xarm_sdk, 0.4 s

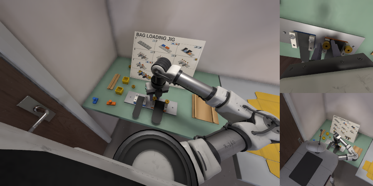R 582 29 876, -1 1 -100, 42 -91 -1, 30. Base. Camera 241 20 1375, 57 16 -81, 27 -96 0
arm.set_servo_cartesian([581.5, 28.6, 875.9, -179.6, 0.2, 24.9])
arm.set_gripper_position(233)
base.move(0.0, 0.0, 0.0)

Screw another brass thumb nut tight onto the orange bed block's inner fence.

arm.set_servo_cartesian([581.5, 28.5, 875.7, -179.6, 0.3, 24.6])
arm.set_gripper_position(1)
base.move(0.0, 0.1, 0.0)
